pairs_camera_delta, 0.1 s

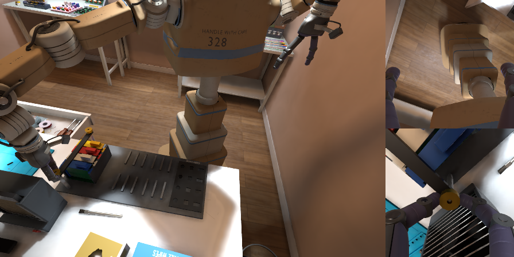R -454 145 583, -11 68 72, 57 64 -51, 19, tips 0 -18 146, 0 17 146. L 351 -227 615, -11 68 72, -92 21 -33, 126, tips 0 75 146, 0 -74 147. Base. Camera 689, 11 -68 -72

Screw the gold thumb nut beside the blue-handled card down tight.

R: position x=+0 y=+0 z=+0 rotation rx=+0.4 ry=-1.7 rz=-1.8 grip=-14 thumb thumb_x=+0 thumb_y=+4 thumb_z=-2 index index_x=+0 index_y=-6 index_z=-2 | L: position x=+0 y=+0 z=+0 | base forward=+0 left=+0 turn_left=+0.0
